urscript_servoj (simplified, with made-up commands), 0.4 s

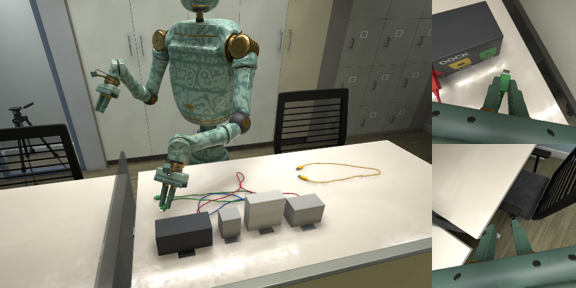R joints 15 14 -3 132 56 -126 57, 466 -262 273, 63 0 -77, 0 -100 0, 27. L joints 28 17 -24 77 27 -75 56, 586 269 75, 55 12 -83, 22 -97 1, 14. Torso joints 394. Base. Camera 1019 817 685, -70 -53 -48, -60 80 0
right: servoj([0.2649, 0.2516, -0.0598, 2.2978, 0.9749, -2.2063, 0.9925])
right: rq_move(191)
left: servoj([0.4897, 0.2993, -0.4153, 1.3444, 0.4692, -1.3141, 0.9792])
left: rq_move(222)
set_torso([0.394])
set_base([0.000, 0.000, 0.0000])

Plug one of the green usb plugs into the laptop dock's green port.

right: servoj([0.2646, 0.2520, -0.0591, 2.2976, 0.9755, -2.2052, 0.9917])
left: servoj([0.5838, 0.1588, -0.3641, 1.1252, 0.2409, -1.3669, 1.2780])
left: rq_move(254)
